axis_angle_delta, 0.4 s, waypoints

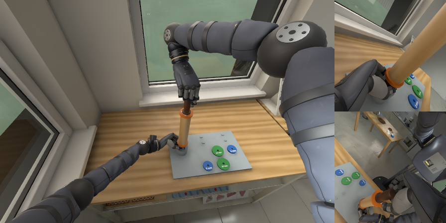R 532 -101 394, 0 0 -100, -93 -36 0, 28, tips 15 17 124, 15 77 126, 6 44 74, -10 40 66, -22 39 59. L 528 -109 75, -32 -89 -32, -94 35 -1, 5, tips 16 -33 124, 16 -60 125, 7 -45 63, -10 -43 56, -22 -42 51. Base. Camera 131 -3 726, 71 -3 -70, -5 -100 0

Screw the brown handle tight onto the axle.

right position: 0.0 -0.1 0.1; rotation: 0.02 0.01 1.00 11.2; gripper: 2.9; thumb: 0.0 0.0 0.0; index: 0.0 0.0 0.0; middle: 0.0 0.0 -0.1; ring: 0.0 0.0 0.0; little: 0.0 0.0 0.0
left position: 0.1 0.0 -0.1; rotation: -0.74 0.65 0.14 0.6; gripper: 0.0; thumb: 0.0 -1.5 -0.5; index: 0.1 1.2 -0.4; middle: 0.0 0.0 0.1; ring: 0.0 0.1 0.1; little: 0.0 0.0 0.0
base: 0.0 0.0 0.0
